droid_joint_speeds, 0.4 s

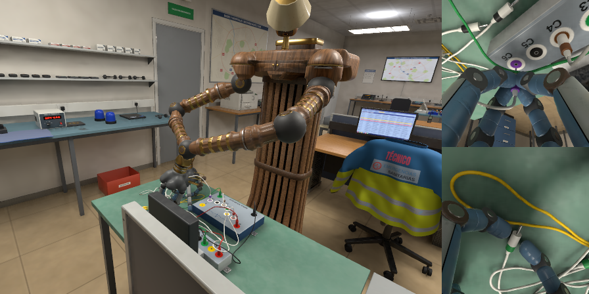R joints 58 67 -121 113 55 -74 98, 514 -223 1, 0 0 -100, 85 -53 0, 23, tips 0 -21 162, 144 1 160, 0 22 163, -144 0 159. L joints 16 78 -109 86 66 -53 -5, 722 -114 92, 24 -25 -94, -4 96 -27, 6, tips 0 12 178, 12 1 177, 2 -14 179, -14 1 179. Torso joints 398. Base. Camera 1219 665 661, -70 -65 -30, -69 72 5

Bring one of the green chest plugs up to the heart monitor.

[0.00, 0.00, 0.00, 0.00, 0.00, 0.00, 0.00, 0.93, 0.000, 0.013, -0.001, 0.004, -0.001, -0.003, 0.000, -0.014, -0.002, 0.000, 0.000, 0.000, 0.00, 0.00, 0.00, 0.00, 0.00, 0.00, 0.00, 1.00, 0.000, 0.000, 0.000, 0.000, 0.000, 0.000, 0.000, 0.000, 0.000, 0.000, 0.000, 0.000, 0.000, 0.000, 0.000, 0.000]
